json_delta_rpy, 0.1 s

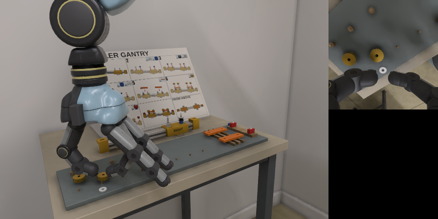R 817 -122 41, 0 0 -100, -100 -1 0, 15, tips 0 -21 158, 30 122 160, 0 18 160, -30 125 157. Camera 618 261 272, 18 -95 -26, -98 -17 -5

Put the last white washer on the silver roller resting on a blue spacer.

{"arm": {"position": {"x": -0.7, "y": 0.4, "z": -1.1}}}
